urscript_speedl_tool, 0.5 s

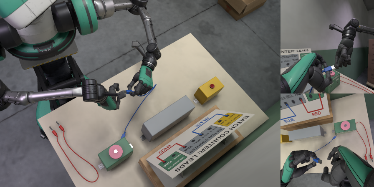R -13 941 430, 34 55 76, 11 78 -61, 13, tips 17 27 107, 18 67 108, 6 43 74, -10 40 66, -21 39 59. L 31 955 432, -60 55 -58, -23 57 79, 3, tips 18 -34 107, 18 -59 107, 6 -45 63, -10 -42 56, -22 -42 51. Base. Camera 1202, 7 91 41, 100 -8 0

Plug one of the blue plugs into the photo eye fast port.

speedl(in_tool([-0.089, -0.008, -0.087, -0.63, 0.02, -0.32]), a=5) # right
rq_move(220) # right
set_thumb([0.000, 0.000, 0.000]) # right
set_index([0.000, 0.000, 0.000]) # right
set_middle([0.000, 0.000, 0.000]) # right
set_ring([0.000, 0.000, 0.000]) # right
set_little([0.000, 0.000, 0.000]) # right
speedl(in_tool([-0.098, 0.051, -0.063, 0.23, -0.34, -0.47]), a=5) # left
rq_move(255) # left
set_thumb([0.000, 0.000, 0.000]) # left
set_index([0.000, 0.000, 0.000]) # left
set_middle([0.000, 0.000, 0.000]) # left
set_ring([0.000, 0.000, 0.000]) # left
set_little([0.000, 0.000, 0.000]) # left
set_base([0.000, 0.000, 0.000])
